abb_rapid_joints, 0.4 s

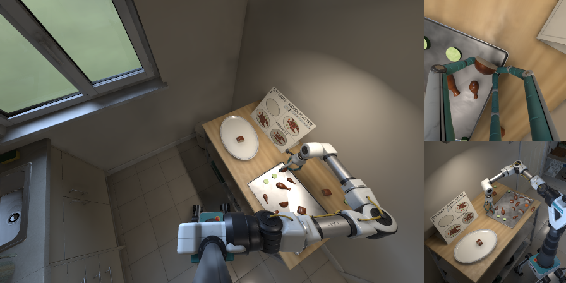R joints 49 93 -64 93 -89 74 -109, 385 -557 30, 0 0 -100, 33 -94 0, 38, tips 0 -59 201, 7 4 199, -7 4 199. Torso joints 378. Base. Camera 61 -15 1036, 49 -1 -87, -4 -100 -1
MoveAbsJ [49.4,93.3,-64.0,93.3,-88.9,73.9,-109.0], vmax, fine, tool0;
g_MoveTo 37.8;
Set_thumb [0.0,-58.6,201.0];
Set_index [7.4,4.2,199.3];
Set_middle [-7.5,4.5,199.4];
Set_torso [378.0];
Set_base [0.0,0.0,0.0];

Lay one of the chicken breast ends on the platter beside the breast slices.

MoveAbsJ [50.6,94.2,-62.1,94.1,-88.3,77.0,-108.9], vmax, fine, tool0;
g_MoveTo 23.0;
Set_thumb [0.0,-54.5,200.2];
Set_index [5.8,-1.2,198.1];
Set_middle [-7.4,4.4,199.5];
Set_base [0.1,0.1,0.0];
